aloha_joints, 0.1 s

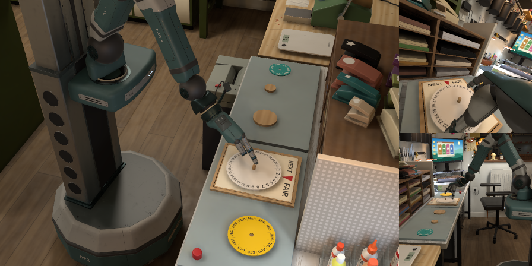R joints 17 22 128 -22 32, 592 -133 78, 41 20 -89, 73 -66 18, 71, tips 15 -12 123, 15 105 124, 6 44 74. Torso joints 488. Camera 853 -1060 1002, -30 68 -67, 92 40 0
[0.301, 0.381, 2.226, -0.390, 0.554, 0.74, 0.015, -0.012, 0.123, 0.015, 0.105, 0.124, 0.006, 0.044, 0.074, 0.488]

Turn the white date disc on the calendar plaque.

[0.330, 0.393, 2.202, -0.391, 0.412, 0.75, 0.015, -0.013, 0.123, 0.015, 0.106, 0.124, 0.006, 0.044, 0.074, 0.488]
